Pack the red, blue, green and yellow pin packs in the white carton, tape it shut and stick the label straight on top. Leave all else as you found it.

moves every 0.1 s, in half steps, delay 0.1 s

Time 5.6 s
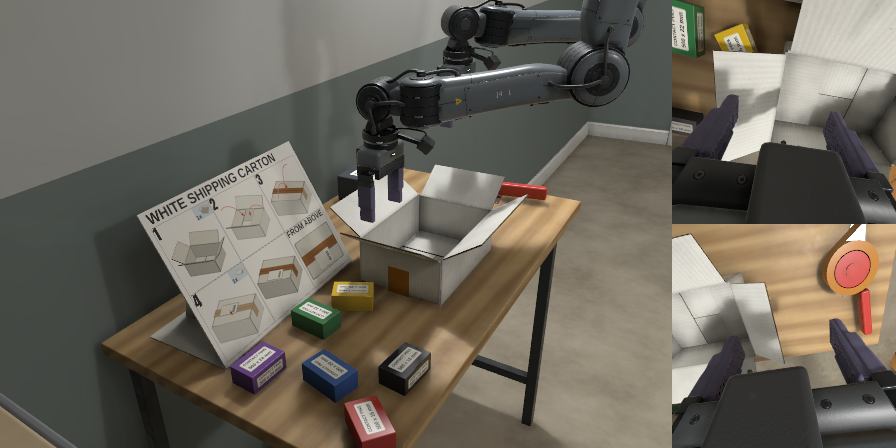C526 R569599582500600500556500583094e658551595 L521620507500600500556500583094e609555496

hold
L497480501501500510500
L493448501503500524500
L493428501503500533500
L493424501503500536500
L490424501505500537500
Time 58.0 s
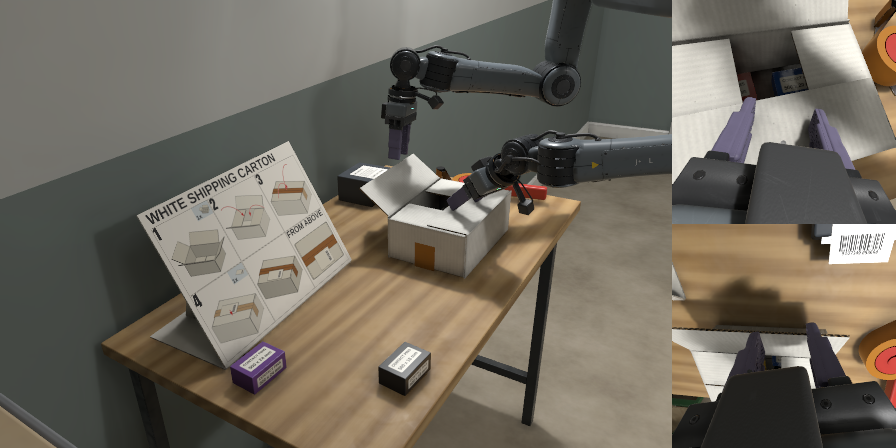C526 R534621589490599492538512592040e628583596 L568635548460569560583500556060e666583473

R499572518
R521556493502498502500
R529516483
R534476477
R541452474
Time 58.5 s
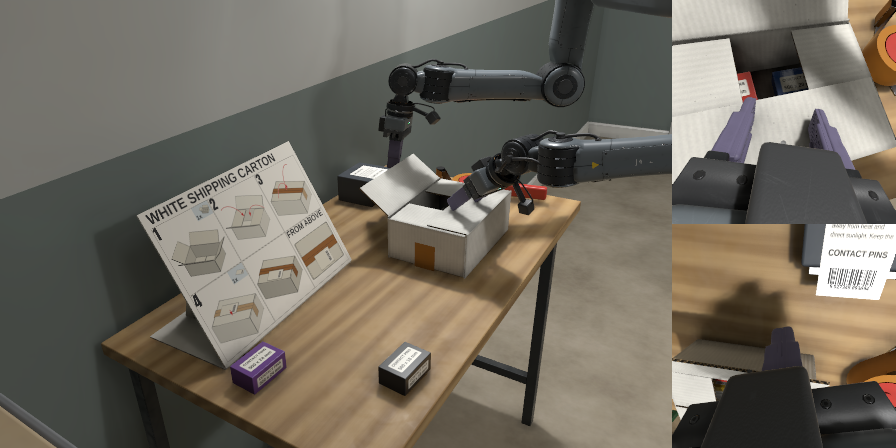C526 R534631594486599492531512594000e631583594 L568635548460569560583500556060e666583473

R555448465
R568456455
R580474448
R582492447
R575510450498500498500
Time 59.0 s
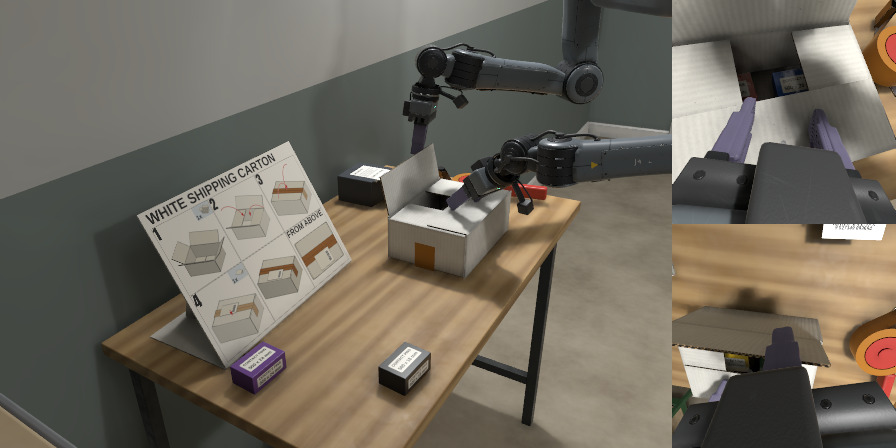C526 R551619583486599492532512594000e648582602 L568635548460569560583500556060e666583473

R568522455
R562538460
R552554466
R536564478 L500498500
R520564487 L493490505
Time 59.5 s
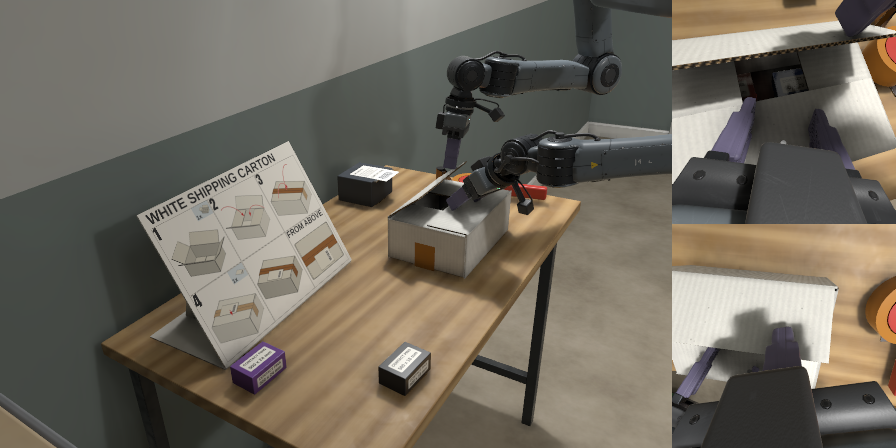C526 R566626573486599492532512594000e658580609 L568635548460569560583500556060e666583473

R507550495 L475490516
R500530498 L461496526500500500500
R498514500 L468502521
L484508510
L493516503
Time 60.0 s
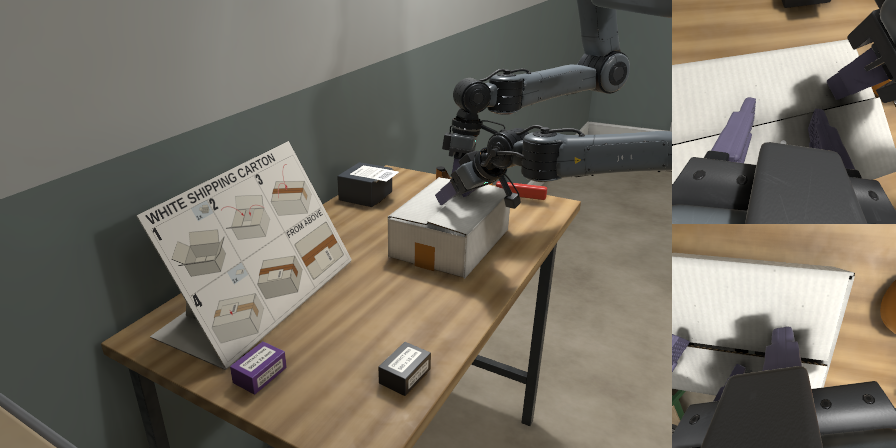C526 R569637571486599492532512594000e661579607 L562633552460570559583500556060e660583477

L498518502
L500512500
hold
hold
hold
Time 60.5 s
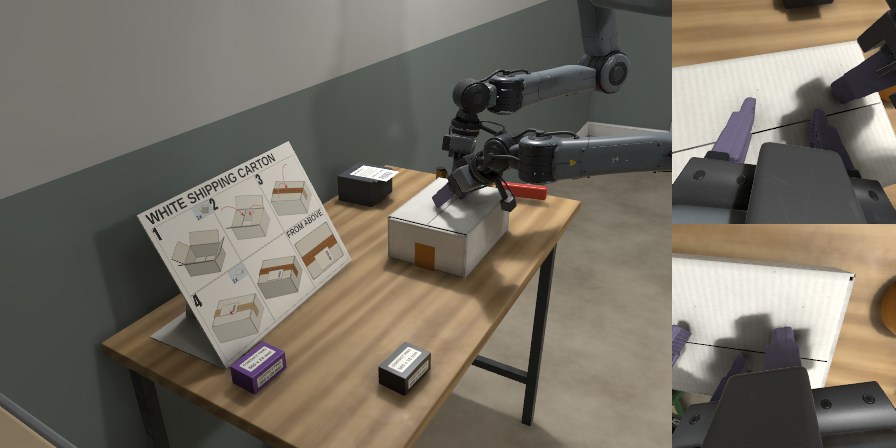C526 R568637571487599492532512594000e660579606 L560635553459569560583500556060e658583477

R503488507504484501500
R508476512508468499500
R510472514508464499500
R510472514508464499500
R514476513508462499500
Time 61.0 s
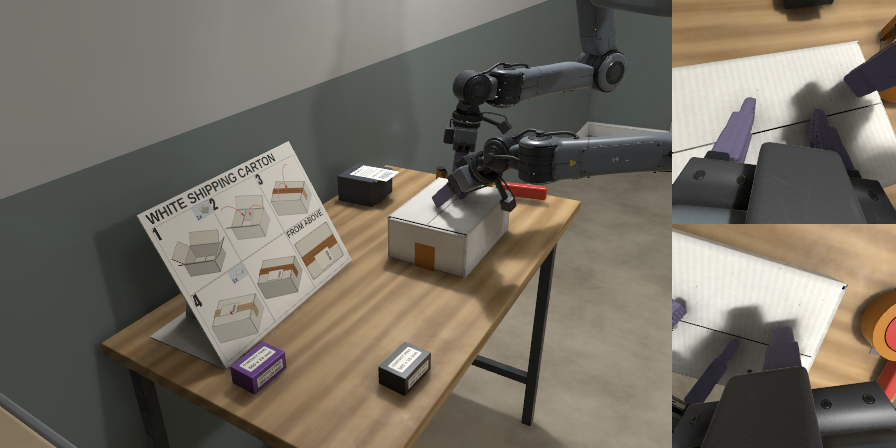C526 R570631574488599495507506600000e660579611 L560635553459569560583500556060e659583477

R516480515508462499540
R520484515509462497540
R522488514509464497540
R524494512508464499540
R528498513508462499540
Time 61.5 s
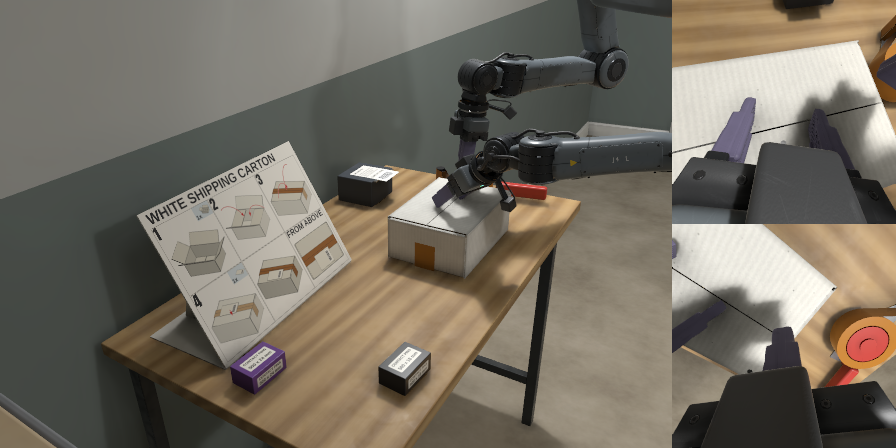C526 R574627577490600498475499597000e662578614 L560635553459569560583500556060e659583477

R530500515508462499540
R530500513509464497540
R532500514511464498527
R530500513508464499500
R530502515508464499500
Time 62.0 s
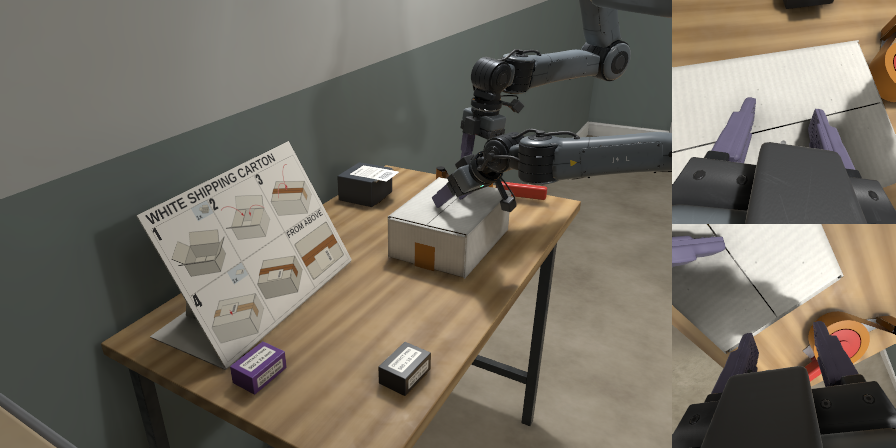C526 R583627581491600504443492581061e667575621 L560635553459569560583500556060e659583477

R530500513508462499500
R528500515508462499500
R528502515509464497500
R528504515509464497500
R526506516508462499500
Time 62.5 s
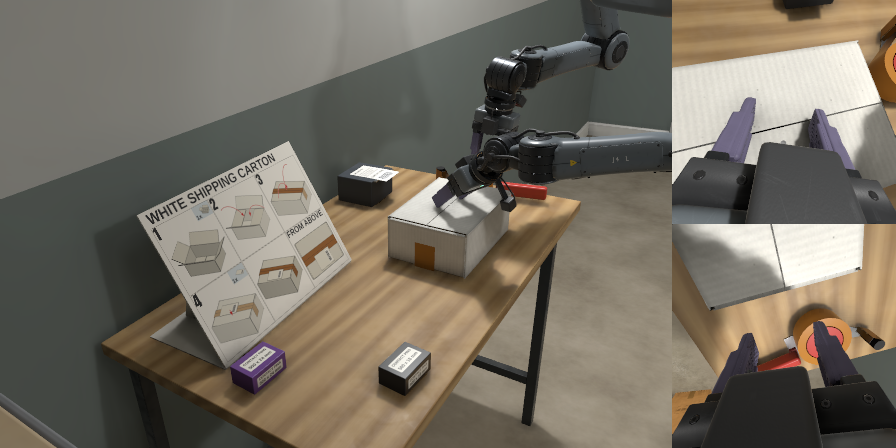C526 R590627585490599508418487556061e669570631 L560635553459569560583500556060e659583477

R525506518508462499500
R523506518508464499500
R524508516508464499500
R521508518508464499500
R519510519509464497500
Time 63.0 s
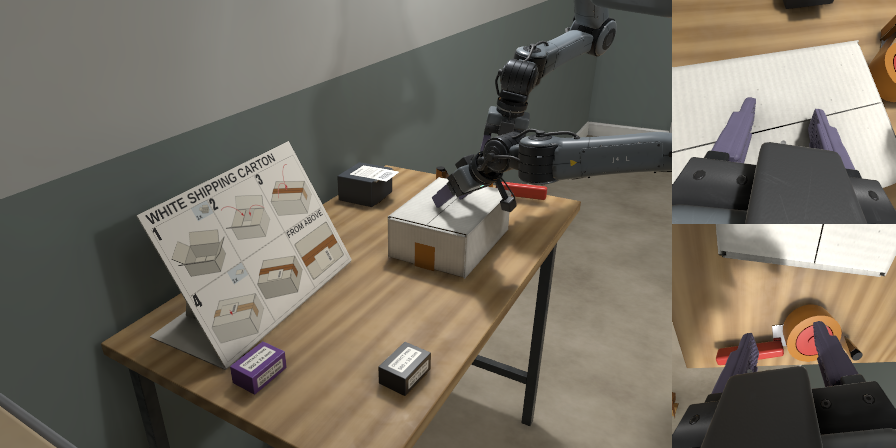C526 R597629590486598512404484522061e667564645 L560635553459569560583500556060e659583477

R517512519509462497500
R517514519508462499500
R515514519508464499500
R515514521508464499500
R515516519508462499500
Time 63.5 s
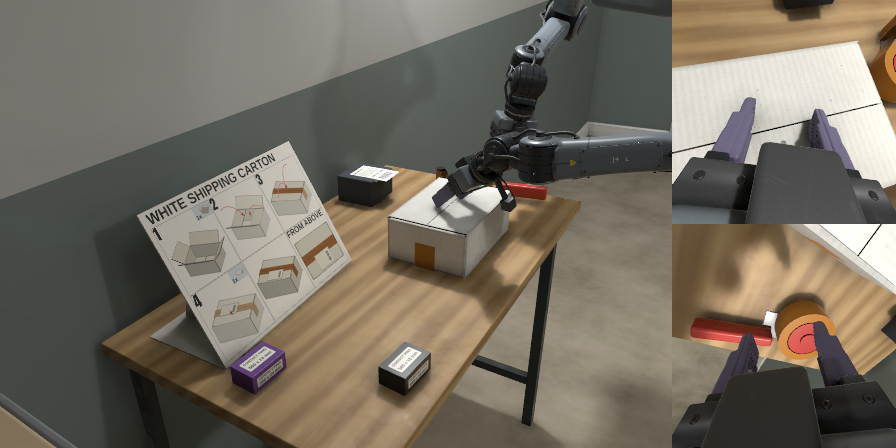C526 R601632595482597515402484486061e653556661 L560635553459569560583500556060e659583477

R513516520509464497500
R511518520507466497500
R513518516507468497500
R509516522508470499500e409458513
R511518520506470499500e424462506
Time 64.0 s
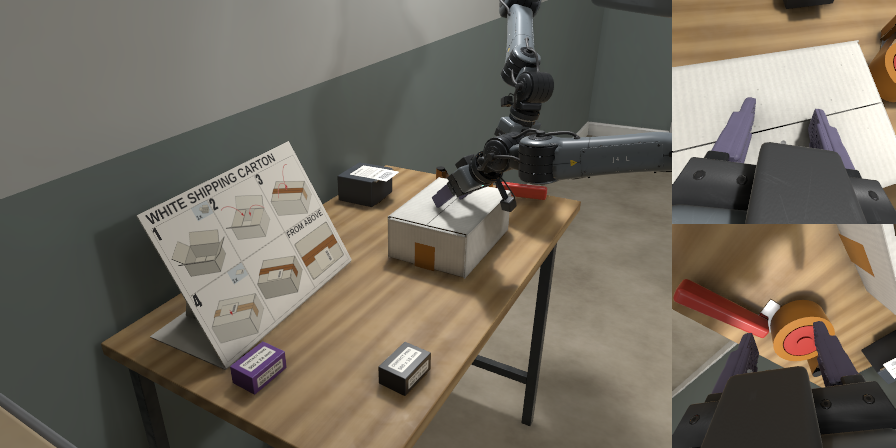C526 R604637600478596516412488454061e625544671 L560635553459569560583500556060e659583477

R512518524506468499500e437470502
R510518522506468499500e446480495
R512518522509466497500e451486490
R512518522509464497500e458492487
R512520524508462499500e466498486
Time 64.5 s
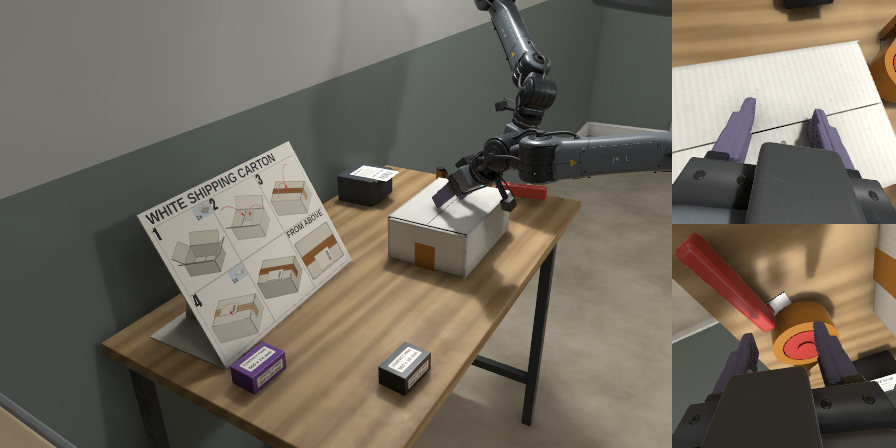C526 R606642606474595516431493428061e608537671 L560635553459569560583500556060e659583477

R512520524508462499500e472502485
R512520524510462500500e484506489
R509518520508466499500e501508496
R508510513506480499500e506504501
hold
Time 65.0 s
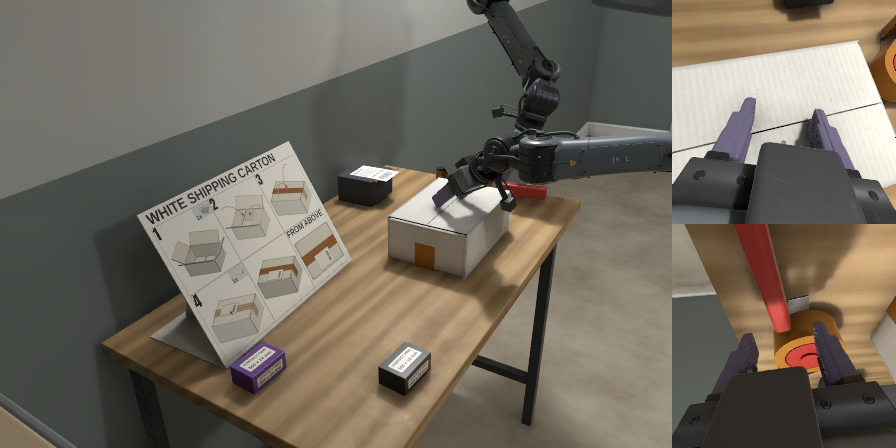C526 R609647613470594513458499409061e603538668 L560635553459569560583500556060e659583477

R502502500500498500500
hold
hold
R502532498500498500500
R504566499500494500500
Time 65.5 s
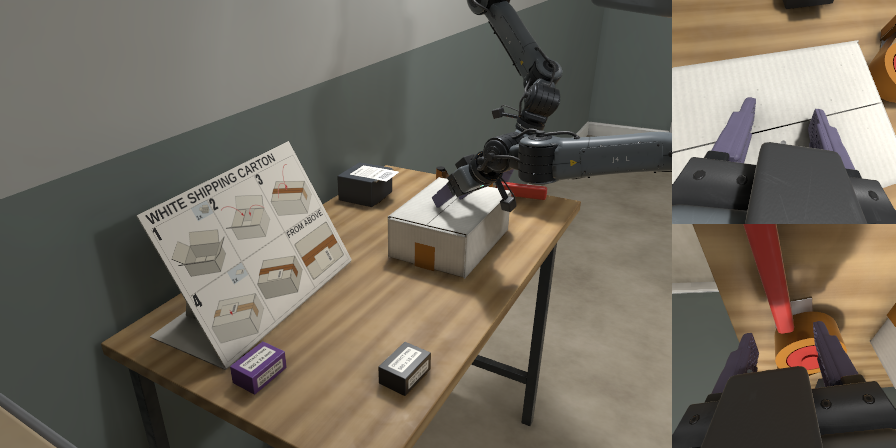C526 R609648613470594513459500409061e603538668 L560635553459569560583500556060e659583477

R498570500
R489556504500498500460
R489532504500500500460
R498512502500500498460
hold
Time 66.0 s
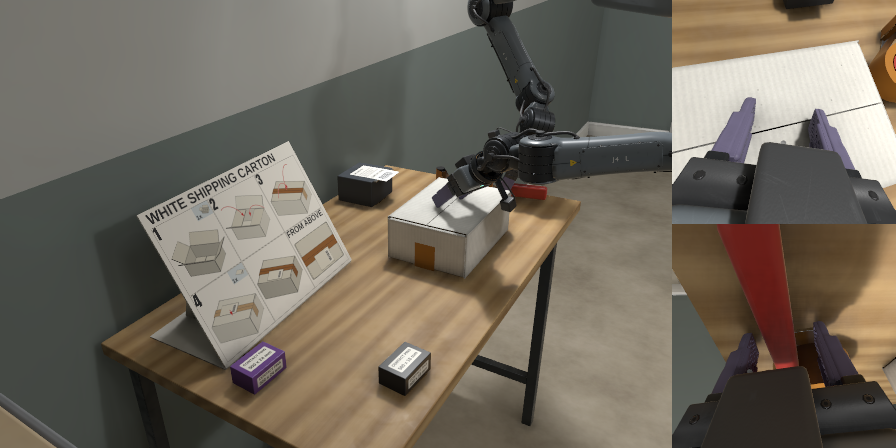C526 R607662613469594513462500407061e603545663 L560635553459569560583500556060e659583477

R500500500500500500460
R500500500500500500460
R502500500500500500471
hold
hold
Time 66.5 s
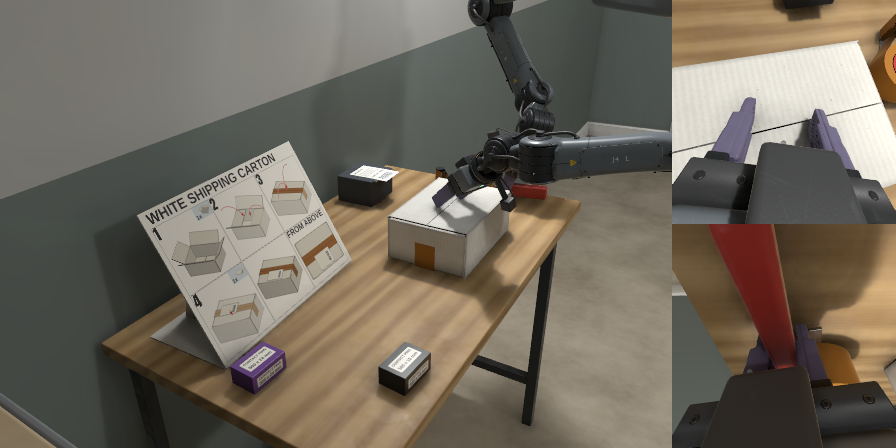C526 R607662613469594513462500408026e603545663 L560635553459569560583500556060e659583477

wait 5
R504500501
hold
hold
hold
R502454498497500495500
R504408499492502488500
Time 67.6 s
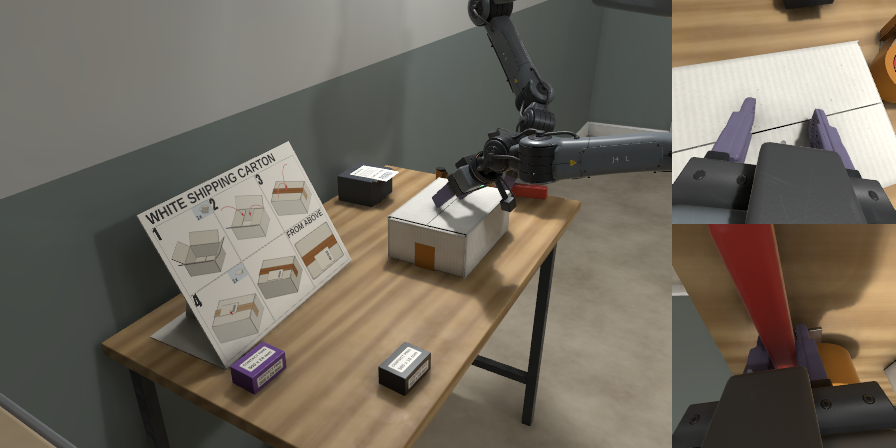C526 R608661613470595512462500407026e604542666 L560635553459569560583500556060e659583477

R500396500489502482500
R501402496486502477500
R496408489484502477500
R488414486484500475500
R478420484484500473500
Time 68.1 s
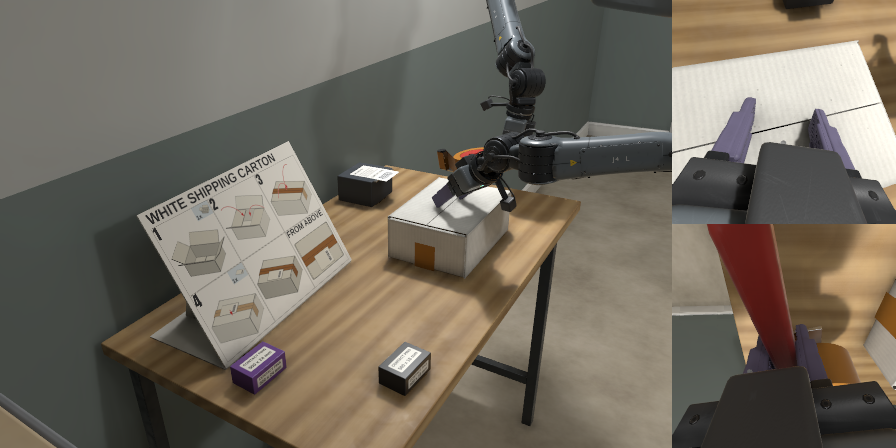C526 R609637612488599502461497408026e607521677 L560635553459569560583500556060e659583477

R462422475485502471500
R446424469483502471500
R433426462483500469500
R426428459481500468500
R422428457481502468500e451496478
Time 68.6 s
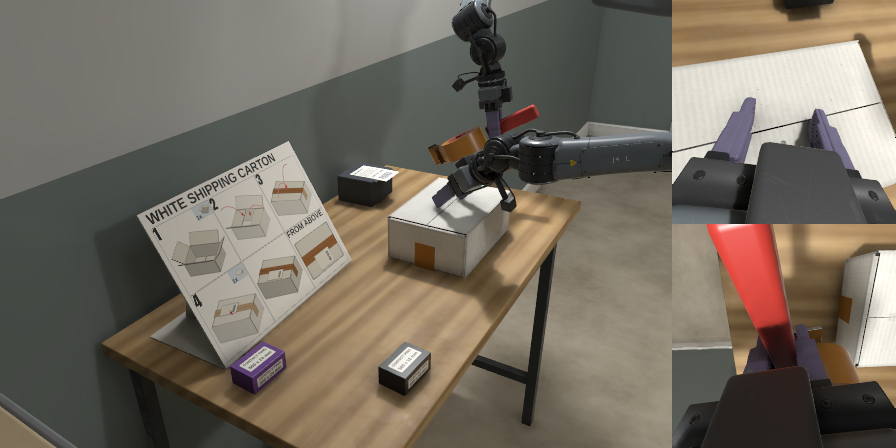C526 R598617605517598485459494409026e603512678 L560635553459569560583500556060e659583477

R424428455481502470500e448498473
R427432449481502470500e443504466
R433438442481502470500
R437444431482500473500
R443452419482500477500e425504439
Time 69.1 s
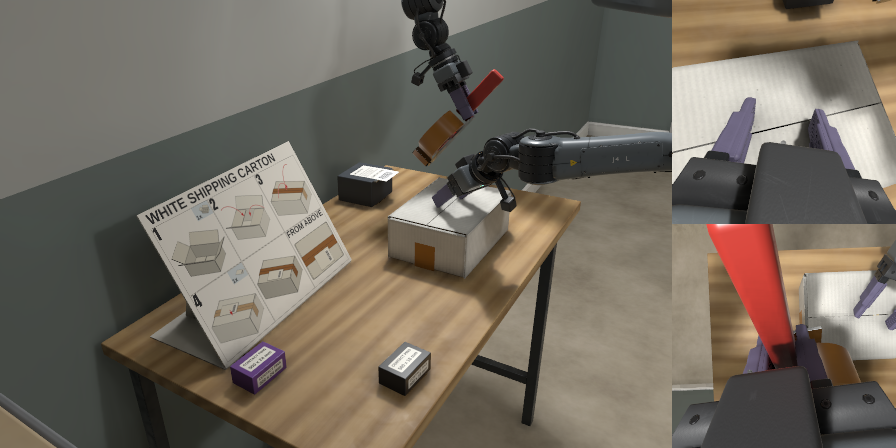C526 R578598592545584468455491411026e588513669 L560635553459569560583500556060e659583477

R450464409483502481500e426492435
R455472403485502483500e431498430
R462480398487502484500e440512425
R465484393486502486500e446510422
R465484393486502486500e449504416
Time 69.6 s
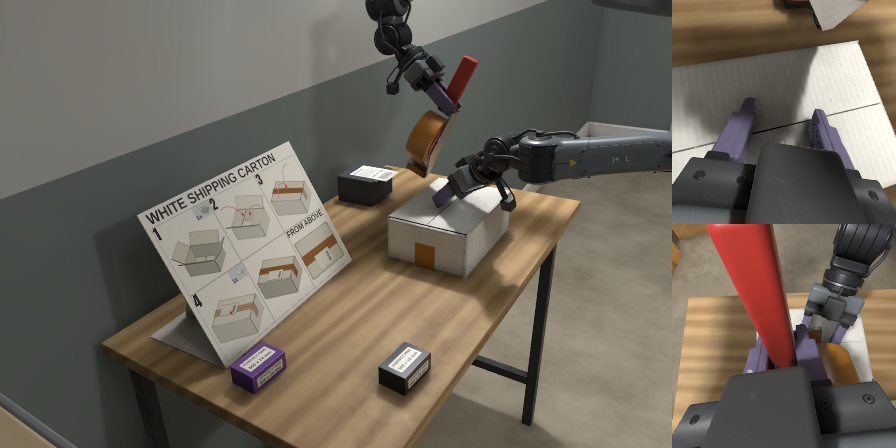C526 R565589567560567457452487413026e569515650 L560635553459569560583500556060e659583477

R465482395486502486500e456510413
R467482395486502486500e461514408
R467482393484502485500e466514403
R465484393485502483500
R465486395487502484500
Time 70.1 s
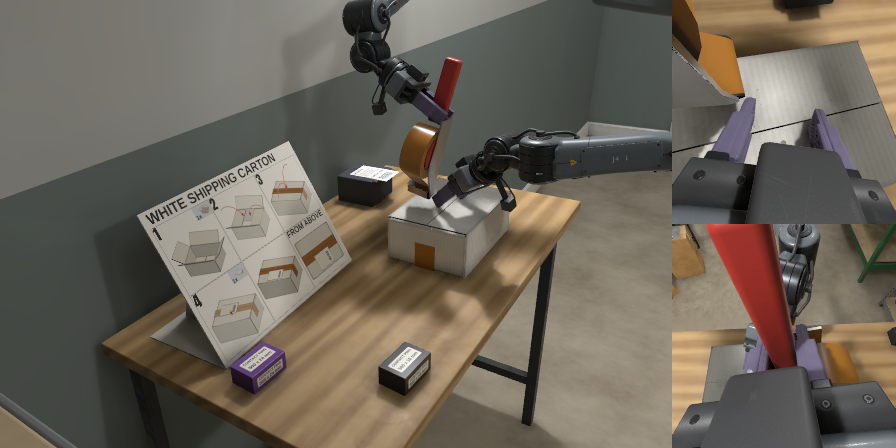C526 R556585538569550448449484416026e557518624 L560635553459569560583500556060e659583478

R467490395485502483500
R467504405484502485500
R473546441491500490500
R481586481497500495500
R488606508
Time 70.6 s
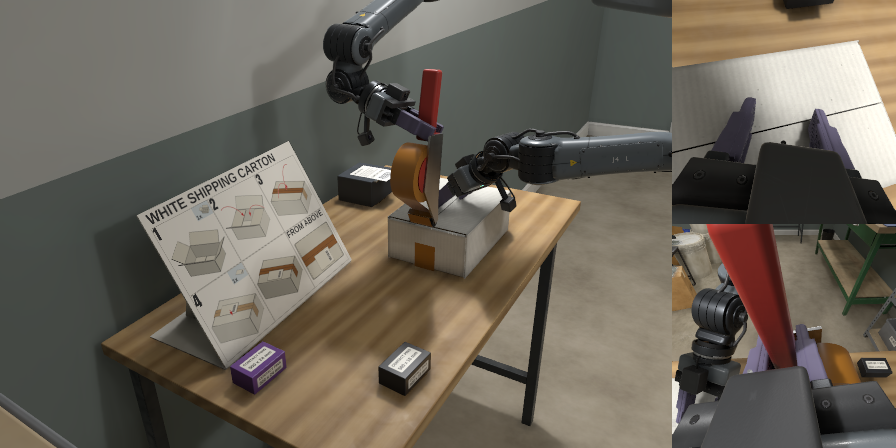C526 R546589512575532443446481418026e557523583 L560635553459569560583500556060e658583477

R493600519
R496560513
hold
R497504504
hold
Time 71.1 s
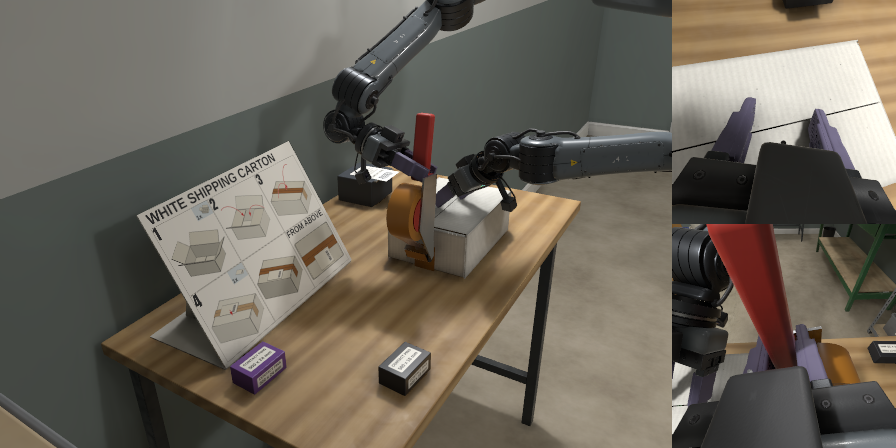C526 R545605514575532442445481418026e562532577 L561635553459569560583500556060e659583477

R501502504
R507500509502500498500
R510498516504500499500
R511498518505500497500
R511498518505500497500
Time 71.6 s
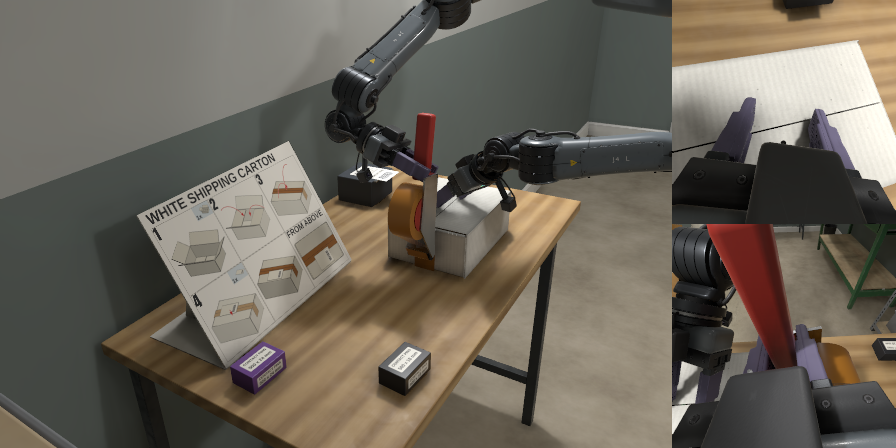C526 R546606516575533443445484418026e561531580 L560635553459569560583500556060e659583477

R508500512
hold
hold
R505500505507500495500
R504500503
R502498502507500493500
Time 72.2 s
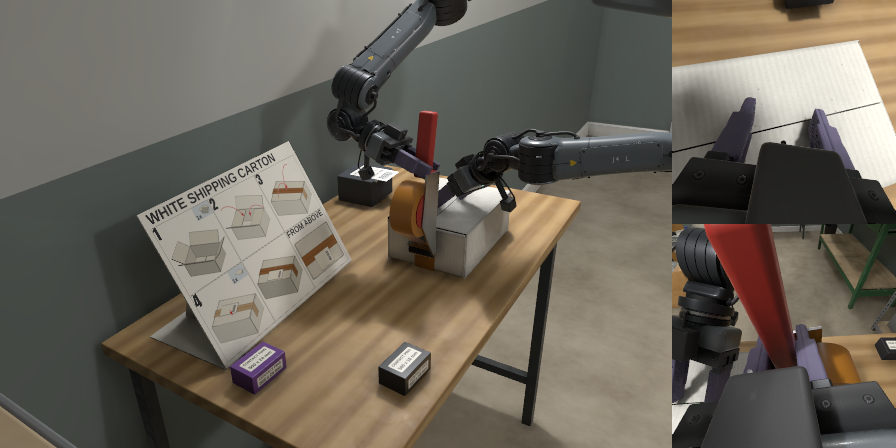C526 R547605518575533443445483418026e560530583 L560635553459569560583500556060e659583477

R504486503
R505470505
R503462507
R503460507
R503460505
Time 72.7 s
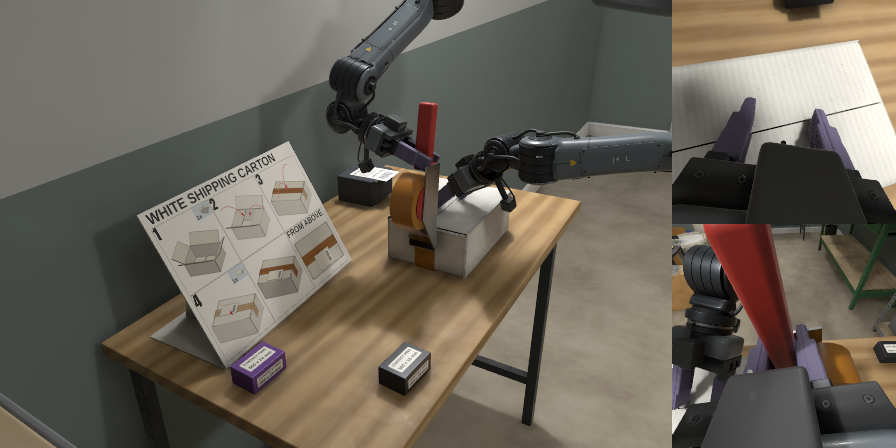C526 R547600518576533443445484418026e558526585 L560635553459569560583500556060e659583477

R505464507505500497500
R508472512500500500500
R511478518495500503500e494494537
R515484521491500505500
R515488519489500506500
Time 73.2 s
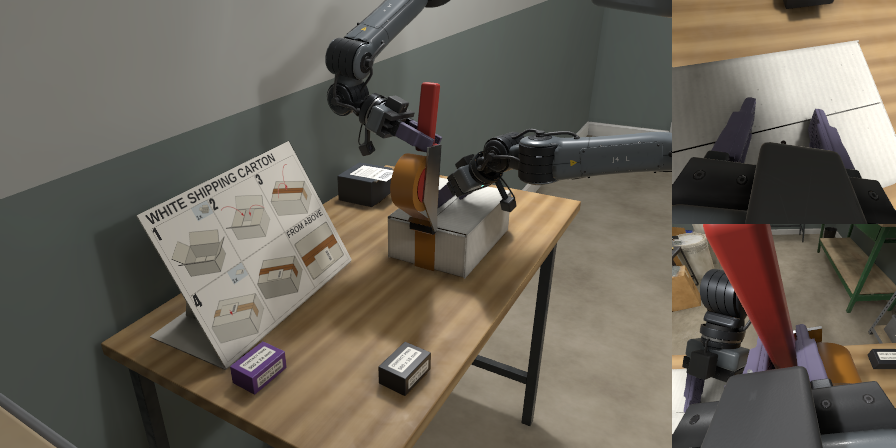C526 R548591520575533442445482418026e555522593 L560635553459569560583500556060e659583477

R513490520487500508500
R512494522487500508500
R516498527488500508500
R519500530491500507500 L505506497
R521500532493500503500 L505494493
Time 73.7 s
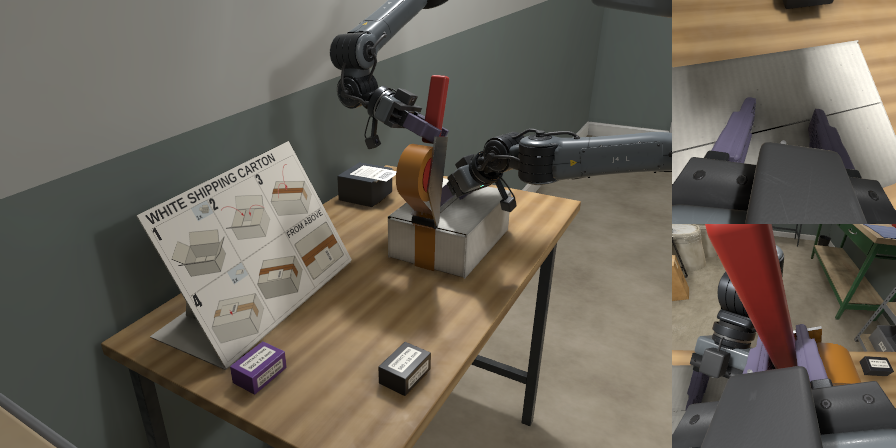C526 R553590527572532439447469421026e556525612 L560635553459569560583500556060e659583477

R521500532 L510480488
R515502521 L533478473e539500486
L555488461
R504504499 L557500461
L541506472
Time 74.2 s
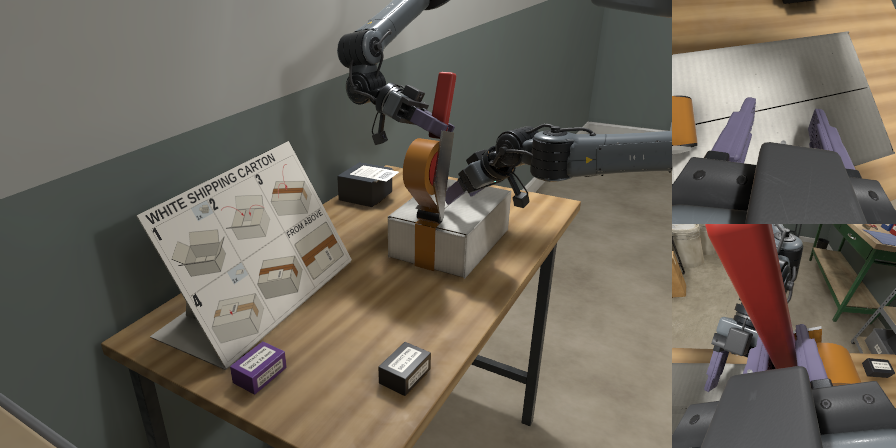C526 R556590532572531438447467422026e558527618 L567631548460570559583500556060e666583474

L520512487
L507518495
L500518500
L500516500
L502510500
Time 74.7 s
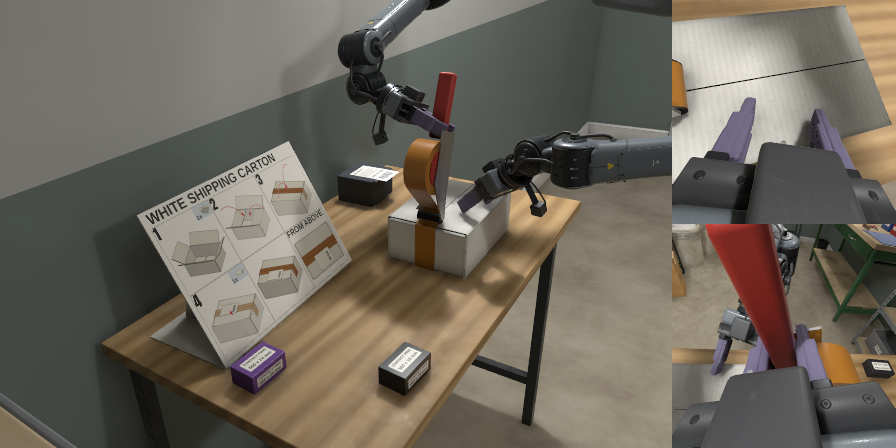C526 R556590532572531438447467422026e558527618 L573635544460570559583500556060e672582471

hold
R502502500
hold
R500502498
R495502491500500500500
R490504484
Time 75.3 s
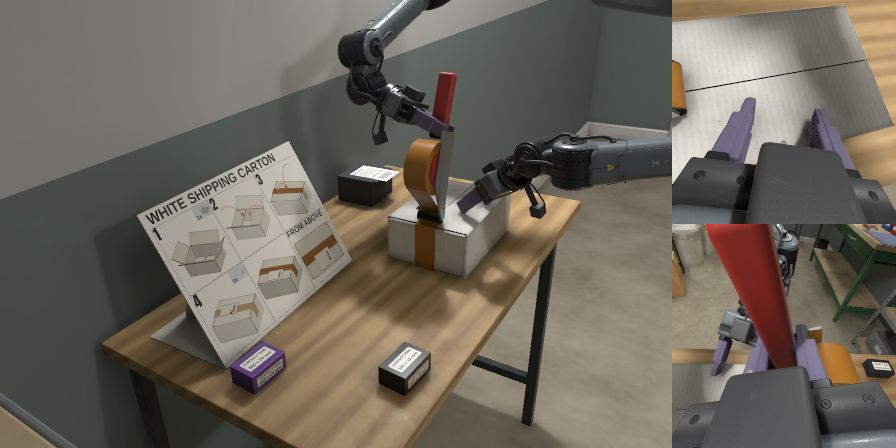C526 R556590532572531438447467422026e558527618 L573635544459569560583500556060e672582471

R489504480498500502500
R490506484
R505506505
R518504525
R518504525
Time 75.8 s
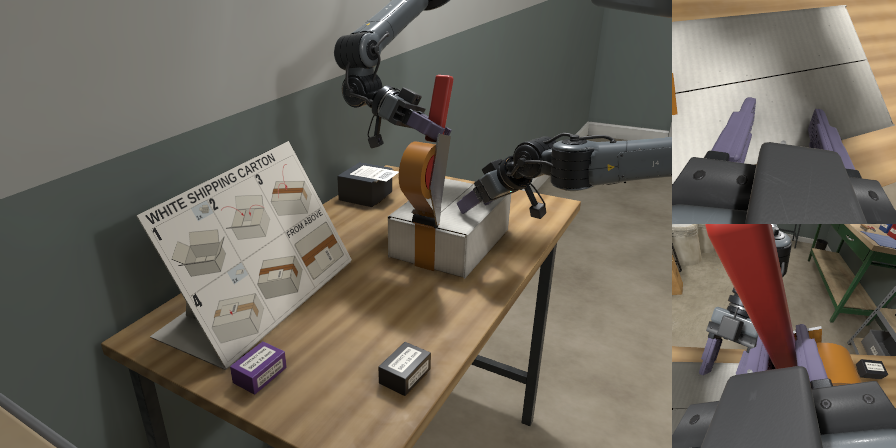C526 R554590529572531438448464422026e557526614 L573635544459569560583500556060e672582471

R508504512
hold
hold
R523506530498500502500
R543508558493500505500
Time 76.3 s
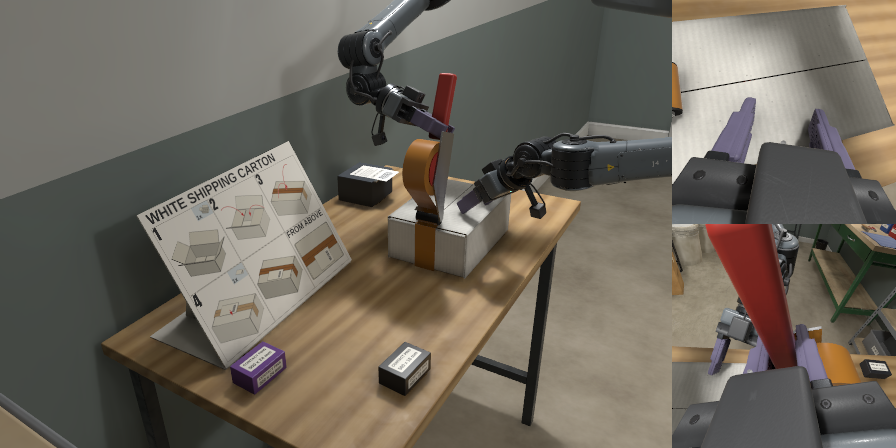C526 R556590532572531438448465422026e558527618 L573635544459569560583500556060e672582471

R549510573491500505500
R549510573491500505500
R549512571493500505500
R551512573493500505500
R554514580491500505500
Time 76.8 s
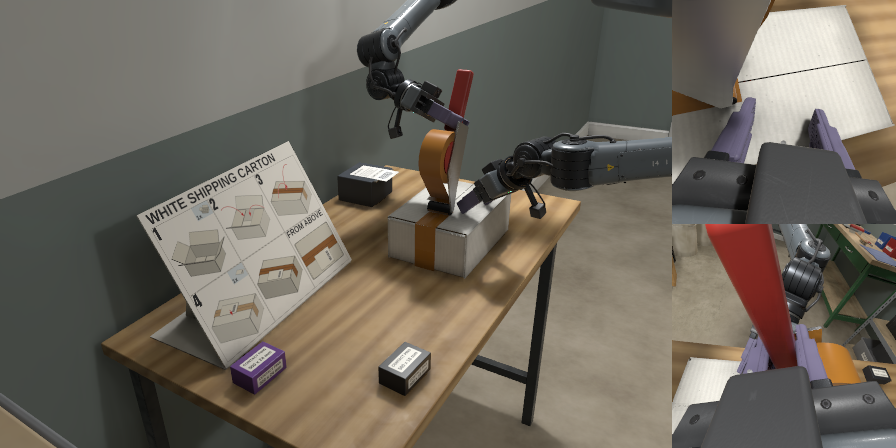C526 R567591549570529434451453427026e568529641 L573635544460569560583500556060e672582471

R561516585489498504500
R561518585489498506500
R559520585491500507500
R557520583491500507500
R557520581491500507500
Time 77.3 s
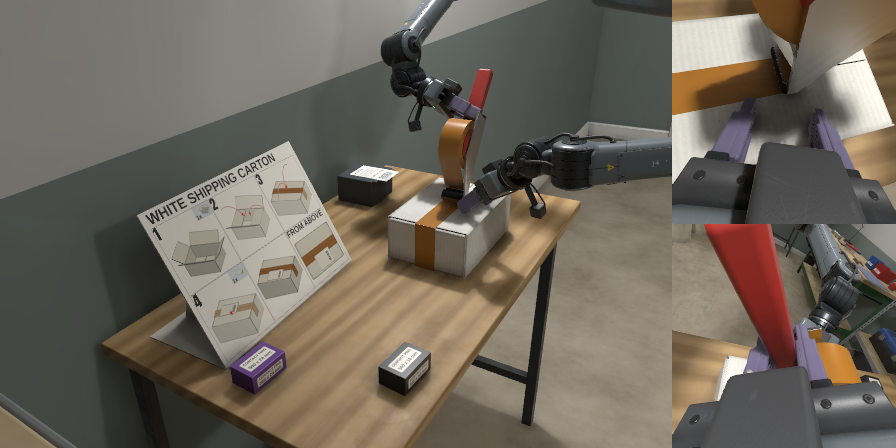C526 R582595571567526430456438435026e581525660 L573635544460569560583500556060e672582471

R554520578493498505500
R552520576493498505500
R549520571493500505500
R546518566493500505500
R539514555498500502500
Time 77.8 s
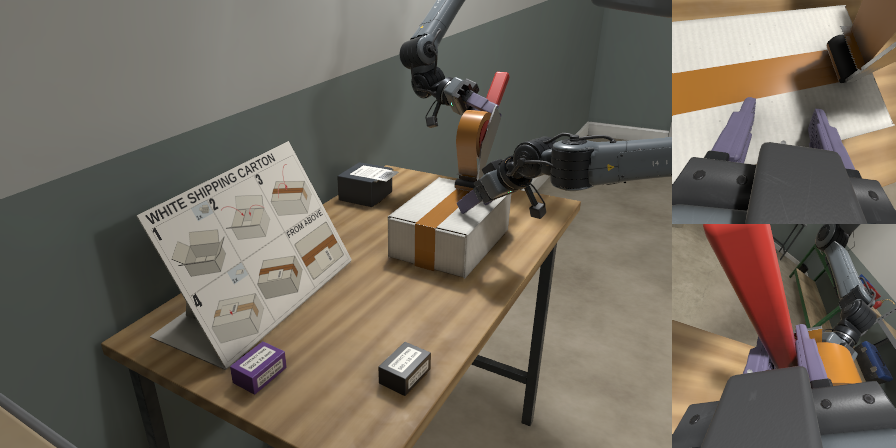C526 R595599591565522427462426444026e592520670 L573635544459569560583500556060e672582471

R533512546498500502500
R533514548495498503500
R534518550493498505500
R523524534493500503500
R510526514
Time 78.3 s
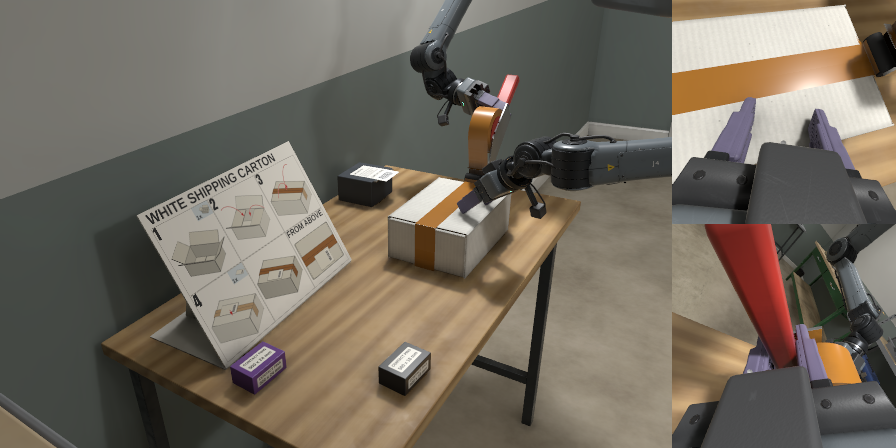C526 R605603605564520426466421449026e596519673 L573635544459569560583500556060e672582471

R500522498
R495516491
R493508491495500505500
R495506493491500507500
R497512495493500505500
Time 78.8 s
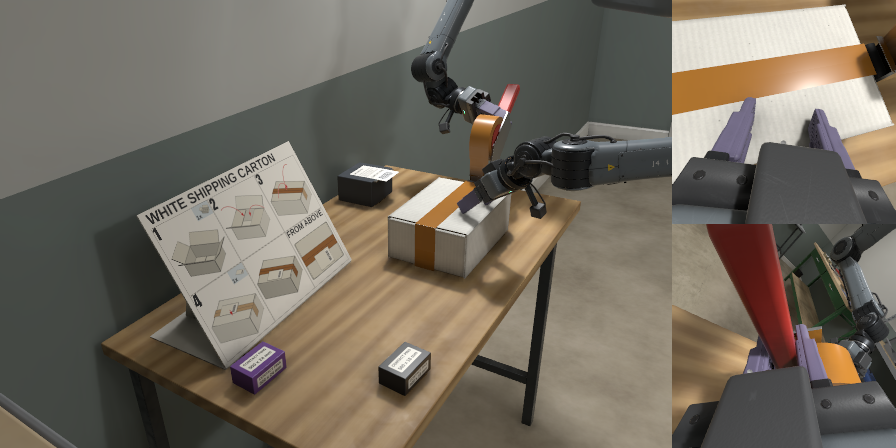C526 R605608605563519425468419452026e594522670 L573635544459569560583500556060e672582471

R497520493493500505500
R497528493
R497534495
R497536495
R495530491495500503500
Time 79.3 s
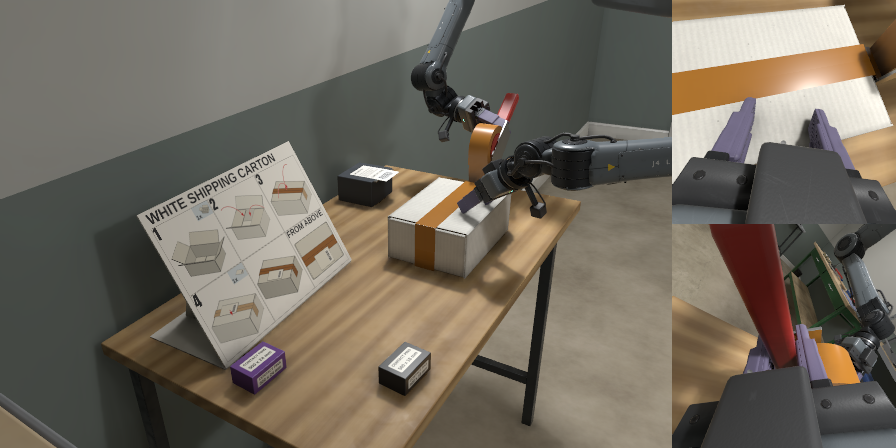C526 R605616605563519425468418453026e591529666 L573635544459569560583500556060e672582471

R489508482504500499500
R481484470511500494500
R475472465514500490500
R474470463514500490500
R474472461514500490500
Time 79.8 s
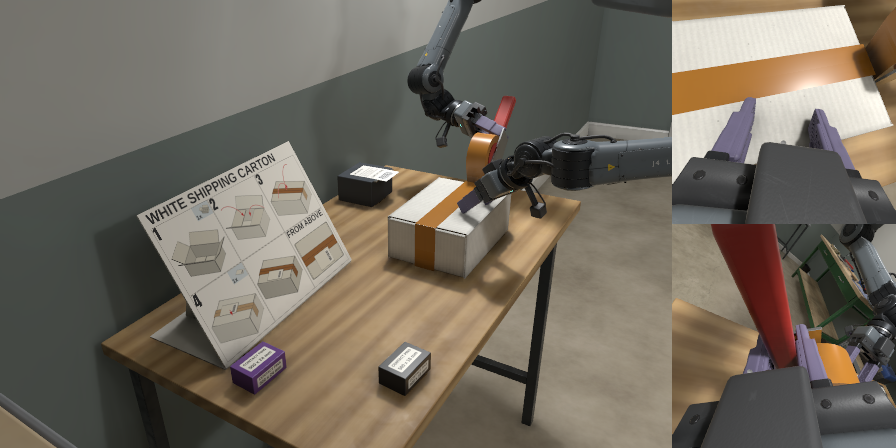C526 R602616601565522427462427443026e590528665 L573635544459569560583500556060e672582471

R478474464513500492500
R484482475505500497500
R492490488
R505490507493500505500
R518486525495500503500
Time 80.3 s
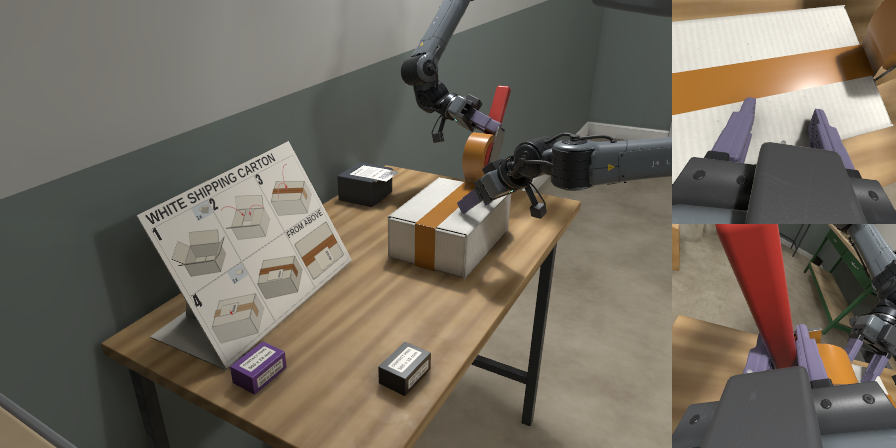C526 R599611596567526431456439434026e589527666 L573635544459569560583500556060e672582471

R526486541
R528486541500500498500
R518490525
R505496507500500500500
hold
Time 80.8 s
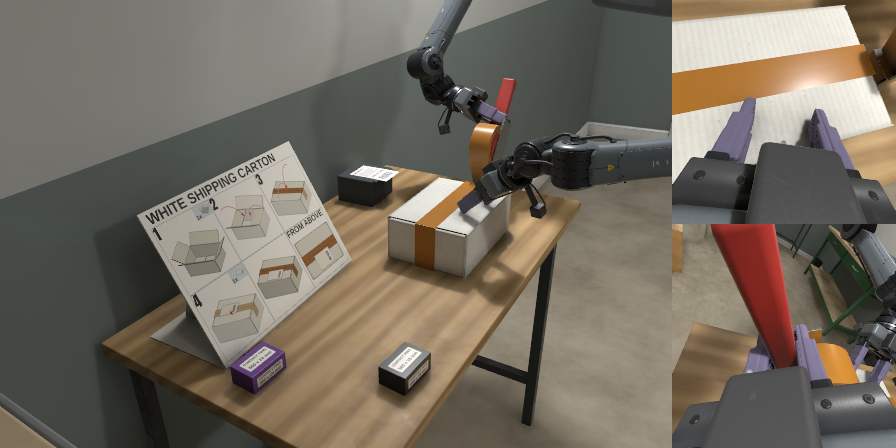C526 R604608604567526430456438435026e594522670 L573635544459569560583500556060e672582471

hold
hold
R500498500498500502500
R504504501505500507500 L504492488
R510514502518502515500 L508458467498498498500
R512520502525504520500 L501442443496492497500
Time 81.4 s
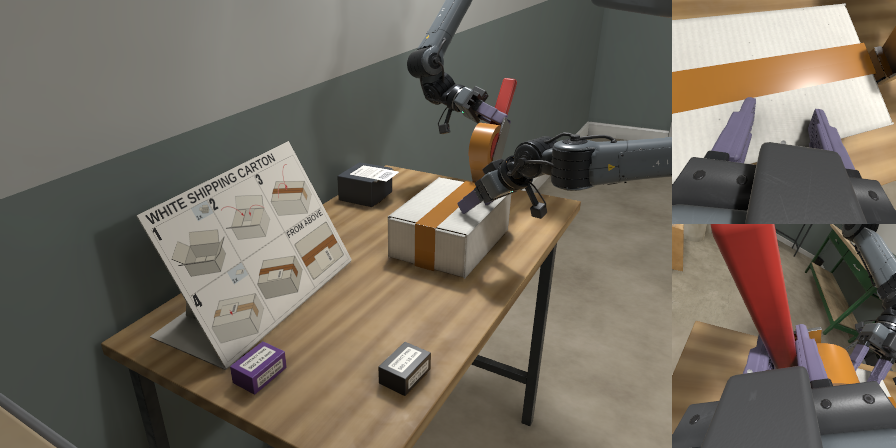C526 R605609603566531432458440432026e597520673 L573633542460570559583500556060e673582469

R508522501527504523500 L491460419495488495500
R508522501527502523500 L483478406495484495500
R506520503528502525500 L478484401495484495500
R508520503528502525500 L480488401495484495500e497492469
R507518505527502523500 L480486403495484495500e495492469
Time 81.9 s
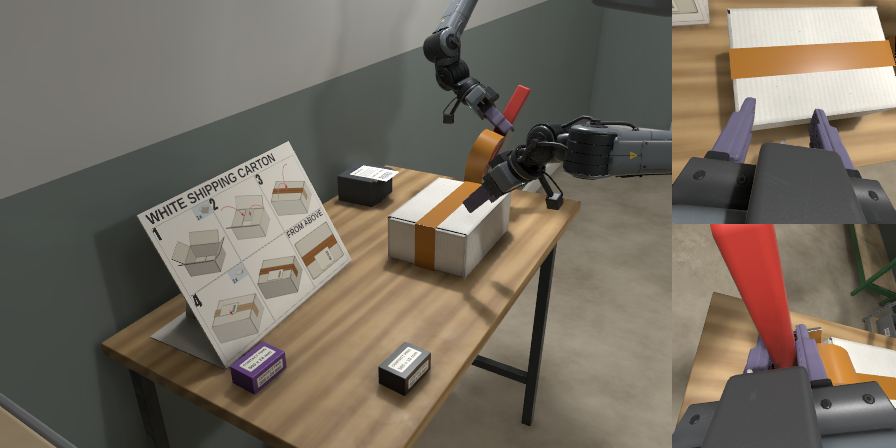C526 R607615604556559442466452419026e603514677 L571625521456574552576499565060e674580461

R507518505527502523500 L480488401495484495500e490490464
R505520507529502523500 L478486399495484495500e486490461
R503518507529502523500 L478486401495486495500e486488461
R501516506527502523500 L480488401495486495500e484488461
R505522507526504525500 L480488401495484495500e484486463
